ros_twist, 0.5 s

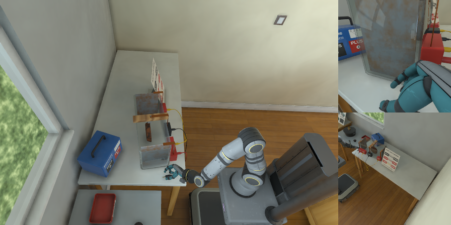R 485 -38 873, 72 17 -68, 23 -97 0, 16, tips 12 19 105, 13 59 105, 5 37 62. Base. Camera 541 396 1906, -5 -65 -76, -100 1 7

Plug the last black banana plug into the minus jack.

twist: {linear: {x: -0.001, y: 0.000, z: 0.000}, angular: {x: 0.00, y: 0.00, z: 0.00}}
gripper: {position: 0.016}
thumb: {thumb_x: 0.000, thumb_y: 0.000, thumb_z: 0.000}
index: {index_x: 0.000, index_y: 0.000, index_z: 0.000}
middle: {middle_x: 0.000, middle_y: 0.000, middle_z: 0.000}
cmd_vel: {linear: {x: -0.123, y: -0.018}, angular: {z: 0.001}}
